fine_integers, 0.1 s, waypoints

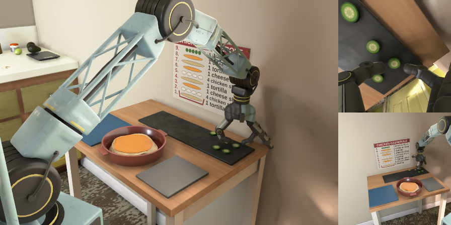R 825 -237 888, 0 0 -100, 42 -91 0, 37, tips 0 -32 157, 30 125 157, 0 29 160, -30 124 157. Base. Camera -273 -534 1496, 80 44 -40, 49 -87 2
82464,-23655,88750,-30654,-6755,-54,3745,0,-3155,15745,3034,12461,15707,0,2919,16004,-3034,12412,15724,0,0,0

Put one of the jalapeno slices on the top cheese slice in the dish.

82563,-23610,88231,-30653,-6763,-50,3785,0,-3191,15754,3034,12371,15739,0,2929,15995,-3034,12438,15700,-73,0,1
